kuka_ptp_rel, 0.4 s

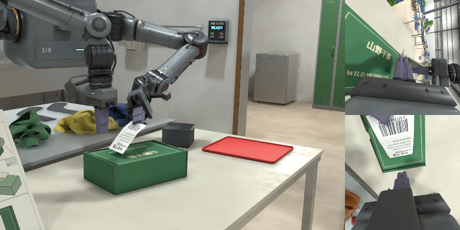R joints 110 20 -121 94 -63 18 73, 517 -110 172, 0 4 -100, 100 -2 0, 1. L joints 79 45 -118 121 17 -36 -38, 513 21 177, 70 -61 -37, 0 -52 85, 0. Torso joints 399. Base. Camera 1584 -776 465, -74 65 -19, 65 76 3

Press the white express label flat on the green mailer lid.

R: PTP_REL {A1 -1.25, A2 -1.65, A3 0.30, A4 -1.27, A5 0.36, A6 -0.48, A7 0.63}
R: GRIP(5.5)
L: PTP_REL {A1 -3.34, A2 -0.34, A3 -1.13, A4 -2.77, A5 3.96, A6 2.37, A7 -3.35}
L: GRIP(0.0)
